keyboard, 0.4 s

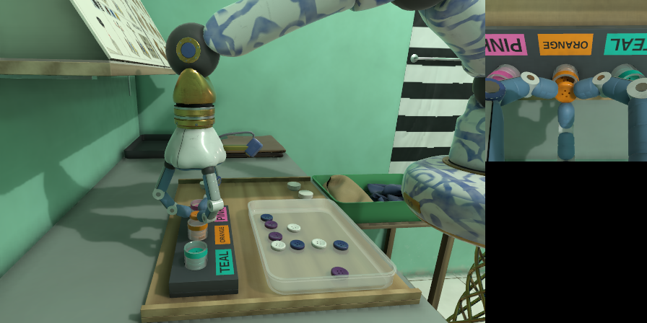R -70 224 440, 0 100 0, -41 0 -91, 19, tips 0 -18 133, 15 8 132, -15 9 132. Base. Camera 1092, 1 28 96, 100 -2 0

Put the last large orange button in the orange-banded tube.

> d2 f6 w1 x14
